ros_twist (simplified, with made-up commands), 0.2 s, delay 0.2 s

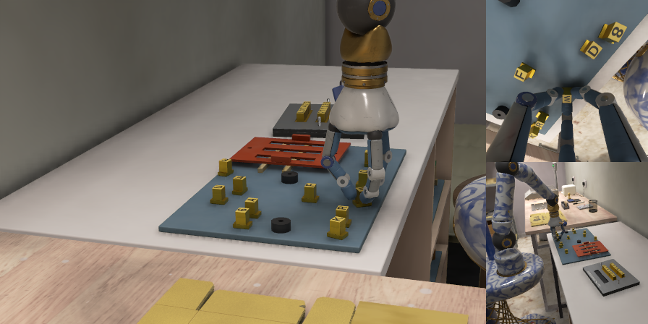R 345 201 31, 0 1 -100, -100 -5 0, 12, tips 0 -15 146, 12 8 146, -11 7 145. Base. Camera 165 1185 395, 32 -90 -31, -94 -33 -3

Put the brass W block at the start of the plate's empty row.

twist: {linear: {x: 0.000, y: -0.005, z: 0.072}, angular: {x: 0.00, y: 0.00, z: -0.04}}
gripper: {position: 0.000}
thumb: {thumb_x: 0.000, thumb_y: 0.000, thumb_z: 0.000}
index: {index_x: 0.000, index_y: 0.000, index_z: 0.000}
middle: {middle_x: 0.000, middle_y: 0.000, middle_z: 0.000}
cmd_vel: {linear: {x: 0.000, y: 0.000}, angular: {z: 0.00}}
